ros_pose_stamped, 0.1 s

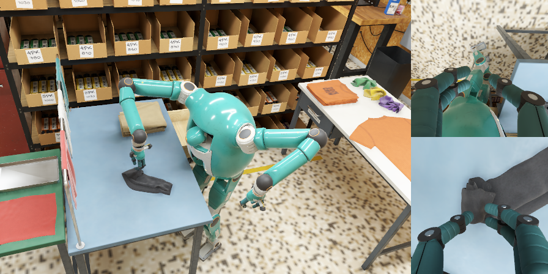R 412 -177 896, -1 -16 -99, -3 99 -16, 16, tips 0 -18 145, 12 16 147, -12 16 146. L 162 415 961, -11 -24 -97, 91 -41 0, 27, tips 0 23 146, 12 -21 147, -12 -21 147. Base. Camera 1125 980 2279, -55 -52 -65, -74 66 10
right_pose: {position: {x: 0.4120, y: -0.1766, z: 0.8959}, orientation: {x: 0.012, y: -0.997, z: 0.082, w: 0.004}}
right_gripper: {position: 0.0164}
right_thumb: {thumb_x: 0.0000, thumb_y: -0.0176, thumb_z: 0.1453}
right_index: {index_x: 0.0115, index_y: 0.0158, index_z: 0.1467}
right_middle: {middle_x: -0.0115, middle_y: 0.0160, middle_z: 0.1463}
left_pose: {position: {x: 0.1624, y: 0.4148, z: 0.9612}, orientation: {x: 0.831, y: 0.541, z: -0.110, w: 0.070}}
left_gripper: {position: 0.0270}
left_thumb: {thumb_x: 0.0000, thumb_y: 0.0226, thumb_z: 0.1457}
left_index: {index_x: 0.0115, index_y: -0.0215, index_z: 0.1465}
left_middle: {middle_x: -0.0115, middle_y: -0.0214, middle_z: 0.1467}
base: {forward: 0.0000, left: 0.0000, turn_left: 0.000}

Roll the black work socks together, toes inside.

right_pose: {position: {x: 0.4121, y: -0.1946, z: 0.8971}, orientation: {x: 0.013, y: -1.000, z: 0.022, w: 0.005}}
right_gripper: {position: 0.0161}
right_thumb: {thumb_x: 0.0000, thumb_y: -0.0174, thumb_z: 0.1452}
right_index: {index_x: 0.0115, index_y: 0.0157, index_z: 0.1468}
right_middle: {middle_x: -0.0115, middle_y: 0.0165, middle_z: 0.1464}
left_pose: {position: {x: 0.1626, y: 0.4147, z: 0.9613}, orientation: {x: 0.832, y: 0.540, z: -0.109, w: 0.070}}
left_index: {index_x: 0.0115, index_y: -0.0214, index_z: 0.1464}
left_middle: {middle_x: -0.0115, middle_y: -0.0211, middle_z: 0.1466}
